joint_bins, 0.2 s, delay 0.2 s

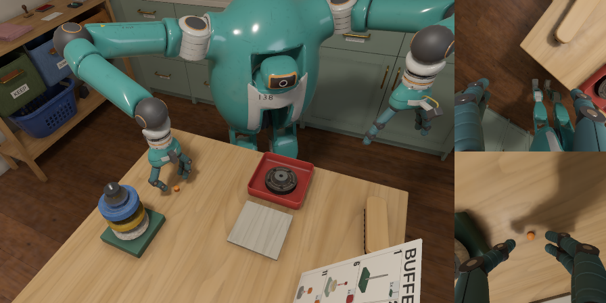R joints 85 100 -87 123 -83 72 98, 345 -375 47, 0 0 -100, -55 83 0, 47, tips 0 -32 145, 12 32 147, -12 32 147. L joints 89 64 -61 105 -82 99 -29, 445 198 151, 1 0 -100, 0 -100 0, 126, tips 0 75 145, 12 -74 147, -12 -74 147. Torso joints 483. Base. Camera 919 -295 690, -70 10 -71, 21 97 -8

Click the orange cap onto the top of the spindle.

127 120 112 123 120 116 130 79 128 130 128 128 126 128 128 126 128 125 126 126 125 127 126 126 255 128 128 128 128 128 128 128 128 128 131 128 128 128
